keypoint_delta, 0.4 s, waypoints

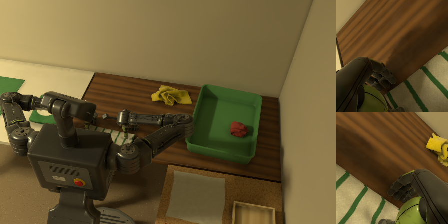R -179 1441 1211, -3 99 -10, 20 11 97, 44, tips 15 17 124, 21 77 125, 4 77 125, -12 77 122, -27 79 109. L -387 1442 1264, -5 99 -11, -34 -12 -93, 44, tips 15 -17 124, 21 -76 125, 4 -76 125, -12 -77 122, -28 -79 109. Base. Camera 2248, 2 72 69, 100 -2 0

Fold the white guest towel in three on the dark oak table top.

R500514500501501504499499496t500500500i500500500m500500500r500500500l500500500 L500514500500500500500500500t500501500i500500500m500500500r500500500l500500500 B500500500
